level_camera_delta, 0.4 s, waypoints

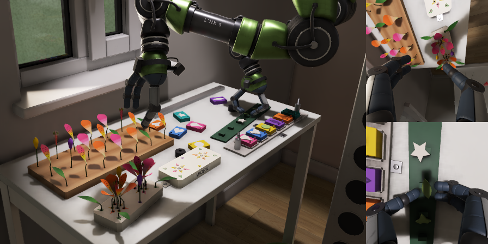R 249 596 1343, -17 96 -21, -89 -6 45, 25, tips 0 -21 130, 12 21 131, -12 21 130. L -88 387 869, -27 96 5, 47 18 -87, 64, tips 0 41 146, 12 -40 147, -12 -40 147. Base. Camera 608, 2 43 90, 100 -4 0

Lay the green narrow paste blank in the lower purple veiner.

R500500500500500500489t500506500i500495500m500495500 L500500500500500500501t500499500i500500500m500500500 B500500500
